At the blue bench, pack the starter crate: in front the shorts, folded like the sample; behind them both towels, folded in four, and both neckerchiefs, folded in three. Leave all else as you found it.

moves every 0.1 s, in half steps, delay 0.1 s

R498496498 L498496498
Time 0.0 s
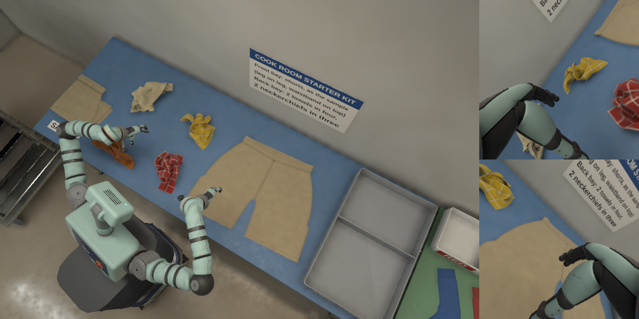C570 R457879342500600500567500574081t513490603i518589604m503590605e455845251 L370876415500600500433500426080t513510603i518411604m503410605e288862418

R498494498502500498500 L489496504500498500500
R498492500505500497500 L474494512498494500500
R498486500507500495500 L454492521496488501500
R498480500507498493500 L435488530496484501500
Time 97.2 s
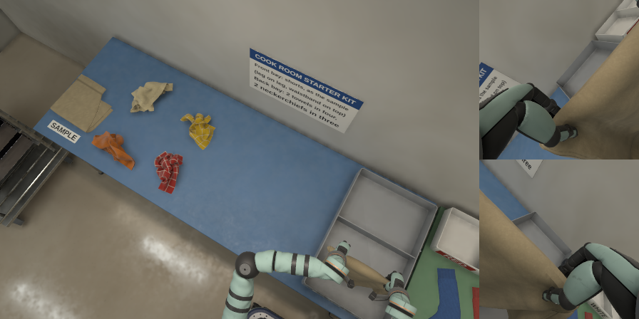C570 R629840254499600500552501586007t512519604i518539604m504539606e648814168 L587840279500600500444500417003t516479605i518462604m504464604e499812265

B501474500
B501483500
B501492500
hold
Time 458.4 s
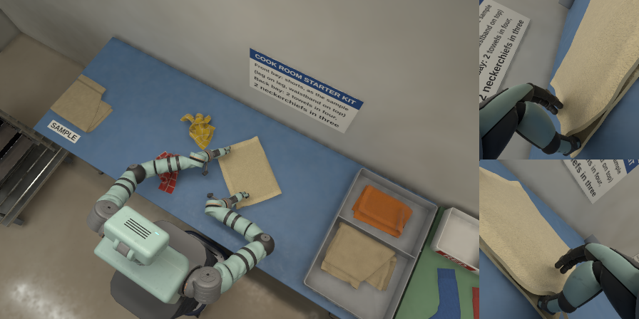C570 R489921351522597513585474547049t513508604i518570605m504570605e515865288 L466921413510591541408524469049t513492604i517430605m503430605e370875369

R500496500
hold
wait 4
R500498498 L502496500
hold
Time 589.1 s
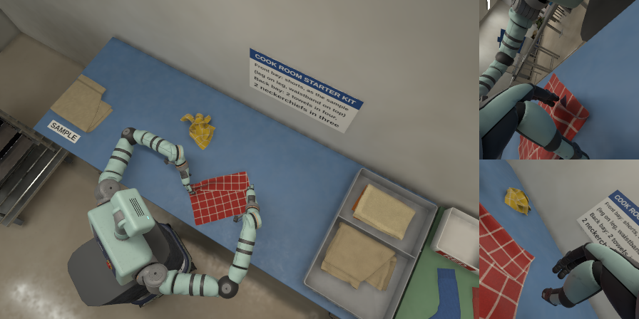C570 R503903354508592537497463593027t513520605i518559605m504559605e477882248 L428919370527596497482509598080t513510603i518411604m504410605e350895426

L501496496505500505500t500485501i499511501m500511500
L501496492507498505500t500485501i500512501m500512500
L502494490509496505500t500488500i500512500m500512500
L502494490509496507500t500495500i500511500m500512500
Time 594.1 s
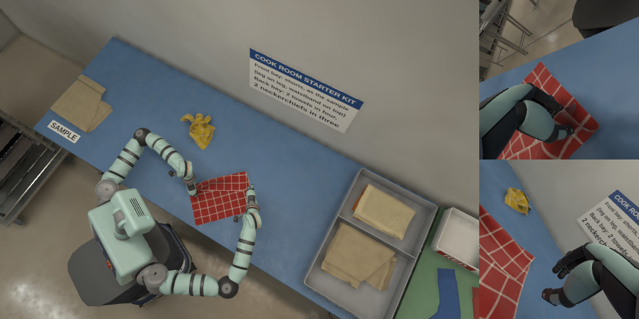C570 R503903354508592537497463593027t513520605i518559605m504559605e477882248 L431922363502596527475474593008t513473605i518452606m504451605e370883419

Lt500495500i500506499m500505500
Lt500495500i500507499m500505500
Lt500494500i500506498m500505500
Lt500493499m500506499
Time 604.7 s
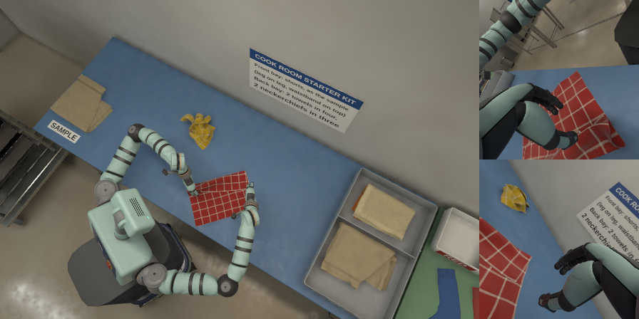C570 R502899354507595531503469595044t513511605i518567605m504568605e476877249 L432901360502599512448490585041t513485604i517431605m504432605e367873420

R485492506491506503500 L498484514496464497500
R485490506491506503500 L496484514494464497500
R485492506491506503500 L496484515494466497500
R483492505491508503500 L498486516496466499500
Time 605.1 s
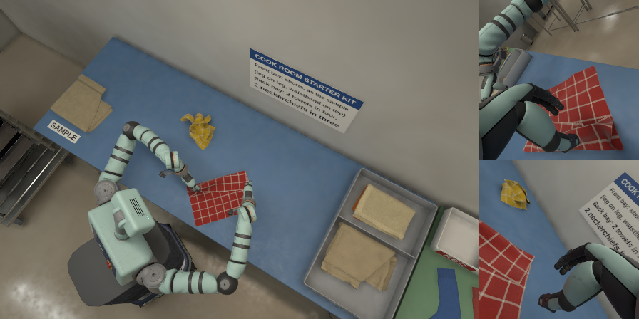C570 R499898355506597523509476597044t513511605i518567605m504568605e476873252 L432897364500600508424495565043t513488604i517432606m504432605e360868422

R481494505491508505500 L498488516496464499500
R481494505491506505500 L498490516494464497500
R483494503491506503500 L497490518494464497500
R483494505491506503500 L495492517496466499500
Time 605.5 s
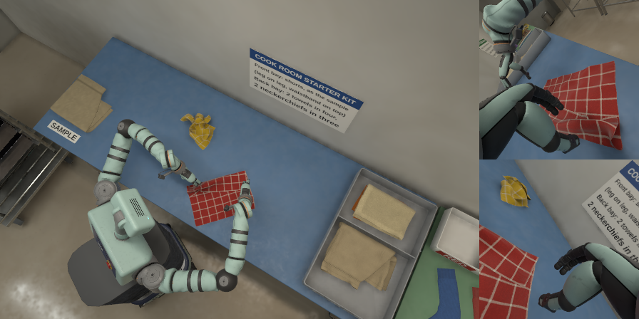C570 R496897356505598517514482597044t513511605i518567605m504568605e476870254 L432896367500600505411497545044t513489604i517432606m504432605e357866422

R481494505491506503500 L495492517496466499500
R483496505491506503500 L498494516496464497500
R485494506493506503500 L498494514496464497500
R485496504493506503500 L498496514496464499500
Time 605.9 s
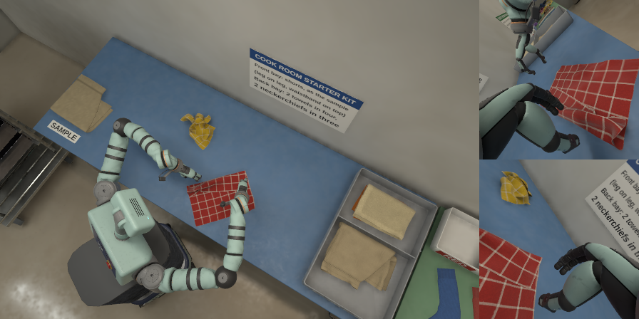C570 R492897357503599511519489597044t513511605i518567605m504568605e475868257 L431895371500600501402500519044t513489604i517432606m504432605e353863422

R485496504493508503500 L498498514498464502500
R485498504493508503500 L498498514497464504500
R485498504493506503500 L496498512497466504500
R485498504494506501500 L496500512499466504500
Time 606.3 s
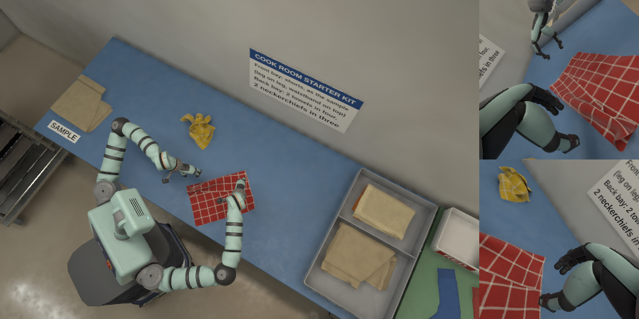C570 R489897358501600505526495597044t513511605i518567605m504568605e474865261 L431895375498600498401498488044t513489604i517432606m504432605e352859421

R485500504494508501500 L498500512499464504500
R486502502493508503500 L498500512500464502500
R486502502493508503500 L498502512500464502500
R485502504494506501500 L498504514497464504500
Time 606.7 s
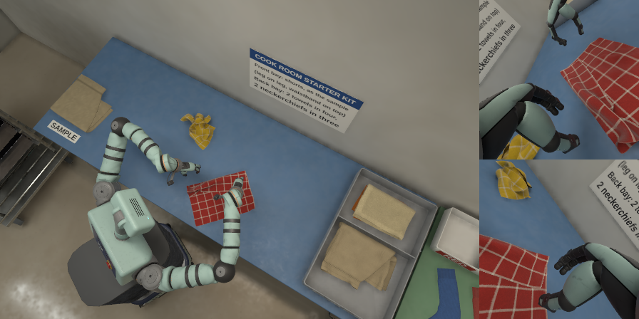C570 R487898359499600500531500595044t513511605i518567605m504568605e474863263 L431896377496600497406496465044t513489604i517432606m504432605e353856420

R485502504494506501500 L498506514497464504500
R485502504494508501500 L498506514499466504500
R485504504493508503500 L496506512499466504500
R485504504493506503500 L496508512499464504500
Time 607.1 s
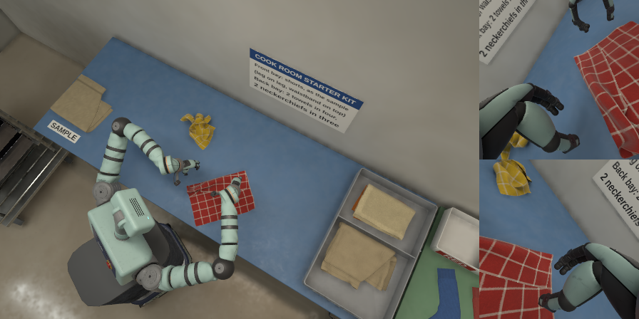C570 R483900360498600495537506593044t513511605i518567605m504568605e473861267 L431898381494600494422492438044t513489604i517432606m504432605e356852417

R485504504494506501500 L498510514499464504500
R485504504494508501500 L498510514497464504500
R485506504496508501500 L498510512497466504500
R488504502496506501500 L498508510500472502500
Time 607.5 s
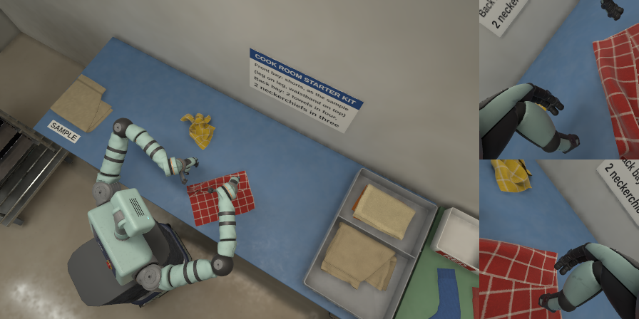C570 R481901361496599491541510591044t513511605i518567605m504568605e472860269 L430901384494599490439489421044t513489604i517432606m504432605e358849415

R492502501496504501500 L497506506500480502500
hold
L498498500
hold
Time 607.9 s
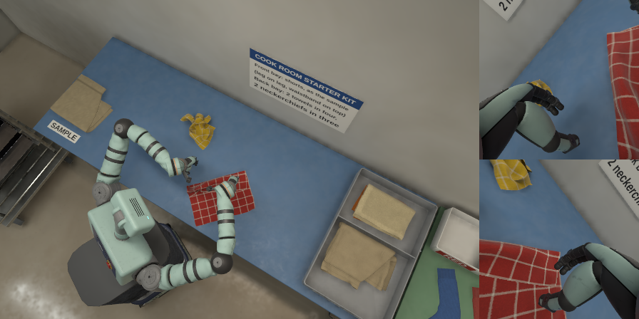C570 R480902361495599489543512589044t513511605i518567605m504568605e471859271 L430902385494599489449488415044t513489604i517432606m504432605e360848414

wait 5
B500498502
B501491508
B502482517
B504473527
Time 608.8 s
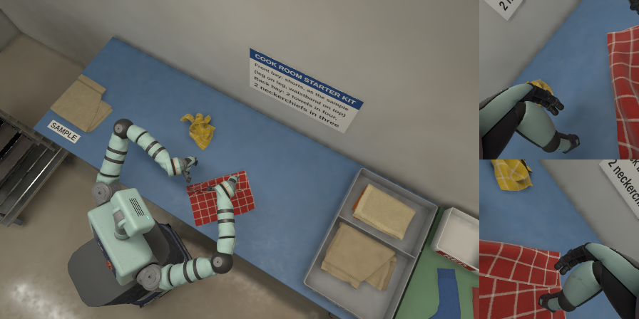C570 R479902362496599488542512590044t513511605i518567605m504568605e473859271 L430902386494599489450487414044t513489604i517432606m504432605e360848413

B506464535
B507456542
B508450549
B509444554
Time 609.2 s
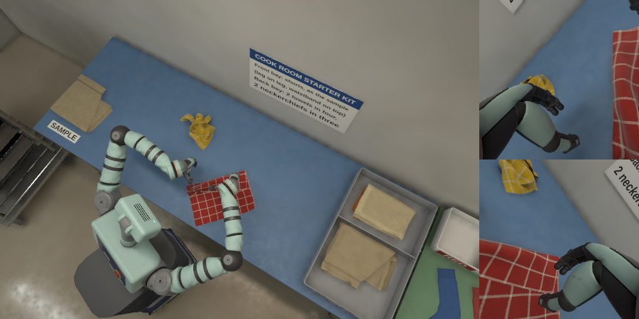C570 R482902365497599488533512594044t513511605i518567605m504568605e484860274 L430902383495599489459487410044t513489604i517432606m504432605e357848403

B510440559
B511436563
B511434564
B511433565
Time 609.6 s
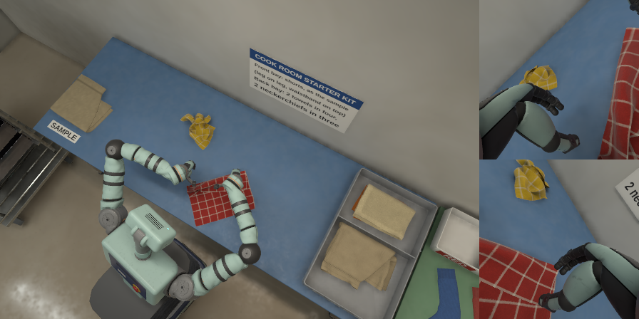C570 R484902371499599488513512598044t513511605i518567605m504568605e508860284 L430902378497599488478488403044t513489604i517432606m504432605e355848381

B511435564
B511436562
B510440558
B509444554
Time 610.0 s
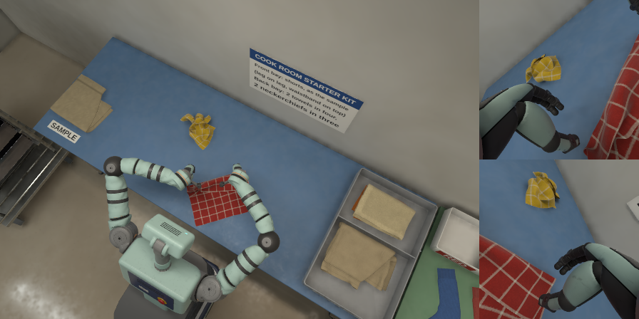C570 R486902376501599488496512599044t513511605i518567605m504568605e521860293 L431902374499599488495488401044t513489604i517432606m504432605e356848366

B508450549
B507457543
B506465535
B504473526
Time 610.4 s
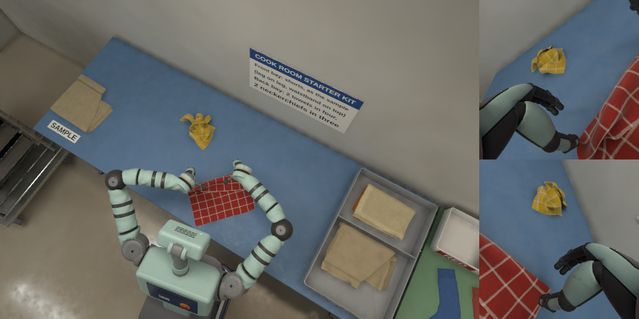C570 R487902382503599488480512597044t513511605i518567605m504568605e534859305 L433902371501599488511488401044t513489604i517432606m504432605e359848352

B502482517
B501492508
hold
hold
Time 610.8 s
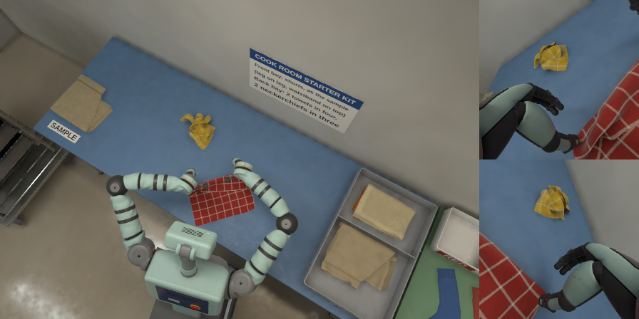C570 R487902384503599488475512596044t513511605i518567605m504568605e538859310 L434902370502599488516488402044t513489604i517432606m504432605e361848347

hold
hold
hold
hold
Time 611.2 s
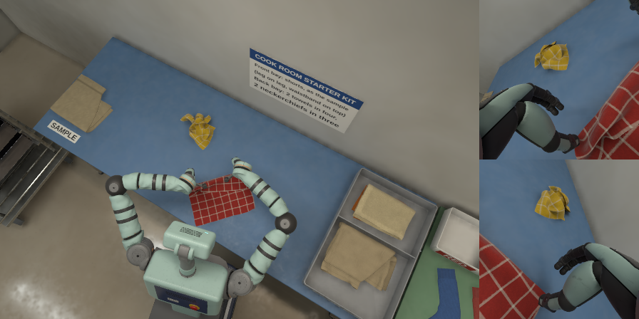C570 R486902384504599488475512596044t513511605i518567605m504568605e538859309 L433902370502599488516488402044t513489604i517432606m504432605e361848347

hold
R498500500t500502500i500499500m500499500 L498502502t500499500i500501500m500501500
R498504500502500500500t500504500i500498500 L497506504502500500500t500496500i500502500
R498508502t500509499i500495500m500498500 L497512508502498500500t501486498i500509499m500505499
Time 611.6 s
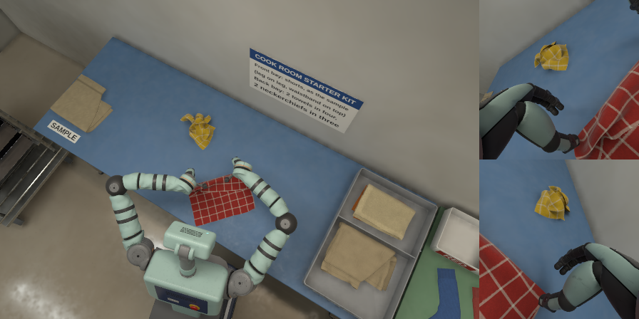C570 R486902384504599488475512596044t513511605i518567605m504568605e538860310 L433902371502599488516488402044t513489604i517432606m504432605e361848347

R498508502504500501500t500501500i500499500 L496516510504498501500t500497500i500503500m500501500
R498510502t500498500 L496516510504498501500t500502500i501500500m500501500
R498512500504500503500 L499516508504498501500
R498514500 L499516506504498501500i500498500
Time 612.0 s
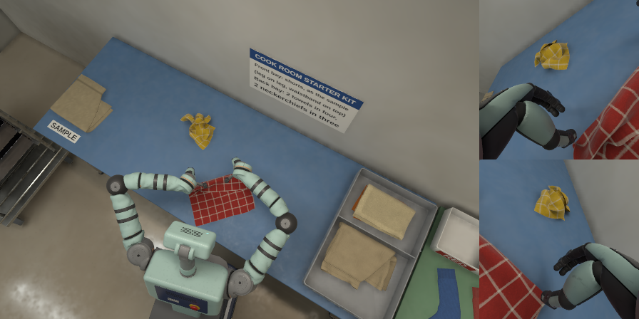C570 R486905385503599490475510596038t513515604i518565605m504566605e539861310 L432906373502599490518490402034t513483604i517437605m504435605e361850348

R500514500504502501500 L497516504504498501500
R500512500 L497518504504498501500
R498512500504500501500 L498518502
R498514500 L500516502504500501500
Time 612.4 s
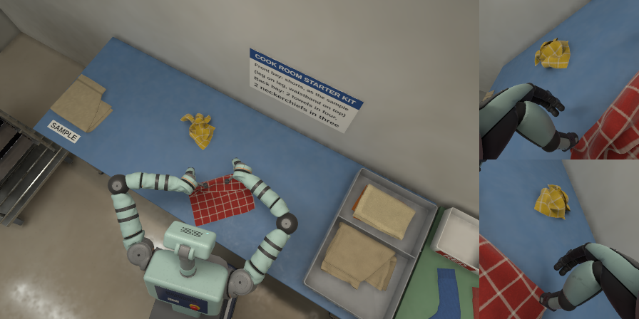C570 R485909386502600493476508597040t513513604i518566605m504566605e539863310 L432911375501600493519493402039t513486604i518435605m504435605e361852349

R498516498504500503500 L500514500504498501500
R498516498 L500516500504498501500
R500514498504500501500 L498516498504498501500
R500516498 L498516498
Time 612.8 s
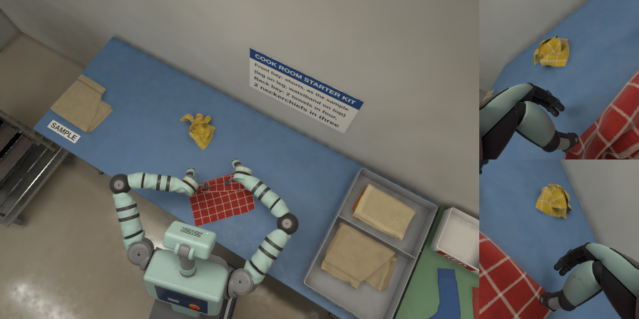C570 R485913386501600495475505597040t513513604i518566605m504566605e541866310 L432916375501600496520495402039t513486604i517435605m504435605e363854350

R501516496 L501516496
R501516496 L501516496
R501518496 L501516494
R499518496 L502514490
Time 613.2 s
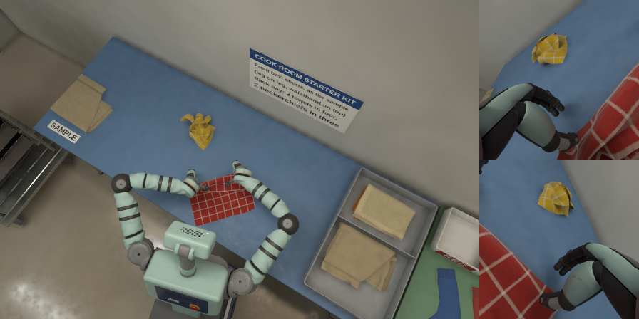C570 R485917386501600496475504597040t513513604i518566605m504566605e541868310 L432919375501600496521496402039t513486604i517435605m504435605e363856351

R499516496 L502512488
R501516496 L502508486
R500514498 L503504482
R500510498 L503502482
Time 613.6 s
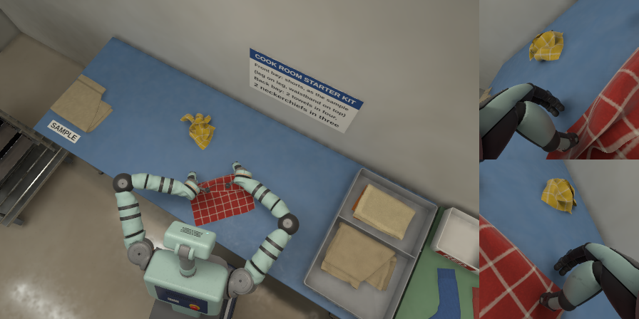C570 R485921385501600496475504597040t513513604i518566605m504566605e542870310 L432923373501600496521496402039t513486604i517435605m504435605e364857352

R498504498 L502500484
R498500498
L501496496
hold
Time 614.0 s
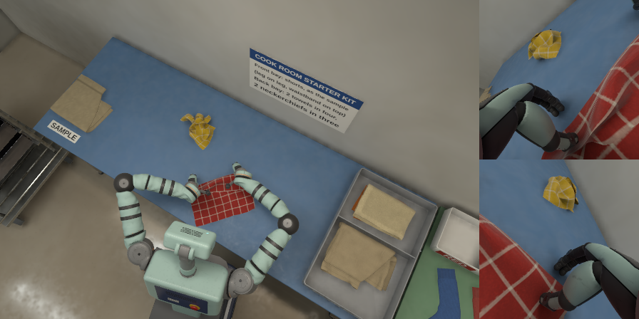C570 R485923386501600496475504597040t513513604i518566605m504566605e542871310 L433923370501600496521496402039t513486604i517435605m504435605e365857352

hold
R500498498 L500498498502500500500
R500500500502500500500 L501500496
R498502502 L501502494502500500500
R498502502502500500500 L499502494
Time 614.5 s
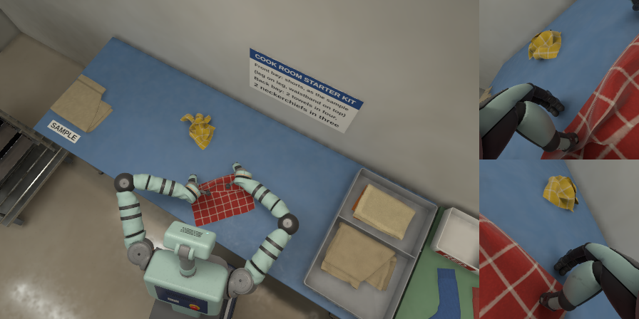C570 R485924386501600497475503597040t513513604i518566605m504566605e542871310 L433924370501600497521497402039t513486604i517435605m504435605e366857352

R498502502 L499502496502500500500
R498500500502500500500 L501500496
L501500496
R500500500 Lt500500501
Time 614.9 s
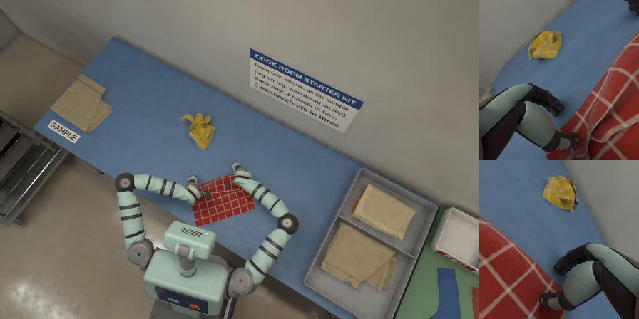C570 R485924387501600498475502597040t513513604i518565605m504566605e542872311 L433924370500600498521498402039t513486604i517435605m504435605e367857352

Rm499500500
hold
Rm499501500
R500500498t500503500i500498500m500498500 Lt500497500i500503500m500503500
R501500496t500505500i500496500m500495500 Lt500495500i500505500m500505500
L499500496
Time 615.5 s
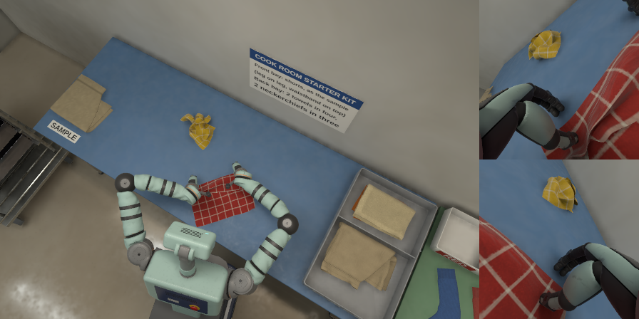C570 R485924387501600499475502597039t513514604i518565605m503565605e542872311 L433924369501600498521498402036t513485605i517436605m504436605e367857352

R501500496t500505500i500496500m500495500 Lt500494500i500505500m500505500
R501500494t500504500i500496500m500495500 L501500496t500494500i500505500m500505500
Rt500504500i500496500 Li500505500m500505500
R501500496t500504500i500496500m500496500 L501500496t500494499i500505500m500505500
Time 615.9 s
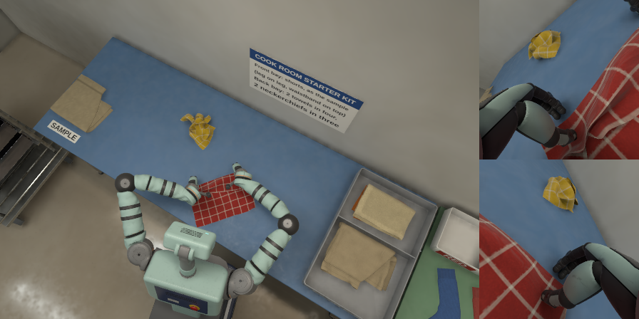C570 R485924386501600498475502597029t512518605i518560605m503558605e542872310 L433924369501600498521498402026t513481605i517442605m504442605e367857352

R501500496t500505500i500496500m500495500 Lt500494499i500505500m500505500
R501500496t500505500i500496500 L499502496t500494500i500505500m500505500
R501500496t500505500i500496500m500495500 L499500496t500496500i500505500m500505500
R501500494t500505500i500496500m500495500 L501500496t500496500i500506500m500505500
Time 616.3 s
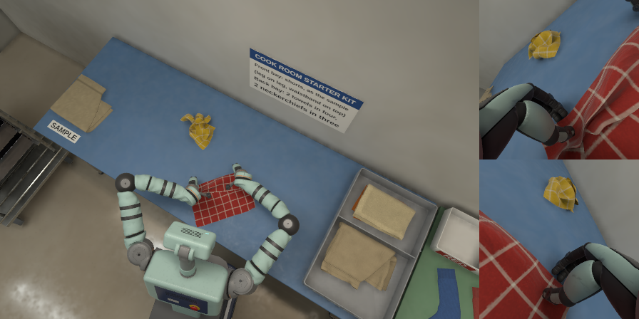C570 R485924385501600498475502597021t512521605i517556605m503553605e542872310 L433924368501600498521498402015t513476605i517447606m504448605e367856352

Rt500505500i500496500m500495500 Lt500494500i500507500m500505500
R503500496t501506500i500496500m500495500 L501502496i500508499m500505500
R503500496t501507499i500495500m500494499 Lt500494500i500508499m500505500
R501500494t500507499i500495500m501494499 L499502494t500492499i500508498m500505500
